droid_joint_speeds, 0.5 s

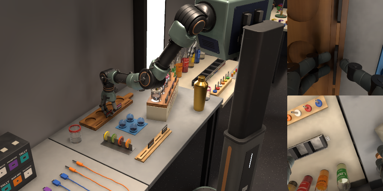R joints 23 16 93 16 -115 -89, 517 -328 244, 0 0 -100, 0 100 0, 126, tips 0 -75 146, 12 74 147, -12 74 147. L joints 20 14 59 13 -76 13, 522 370 41, 5 2 -100, -93 -35 -5, 13, tips 0 16 145, 12 -15 146, -12 -15 146. Torso joints 943. Base. Camera -772 1127 970, 69 -54 -48, -61 -79 0

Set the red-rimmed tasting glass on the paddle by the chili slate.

[0.00, 0.00, 0.00, 0.00, 0.00, 0.00, 0.00, 0.000, 0.000, 0.000, 0.000, 0.000, 0.000, 0.000, 0.000, 0.000, -0.07, 0.09, 0.35, 0.06, -0.29, 0.02, 0.41, 0.000, 0.064, 0.001, 0.000, -0.063, 0.000, 0.000, -0.063, 0.001, 0.000, 0.000, 0.000, 0.000]
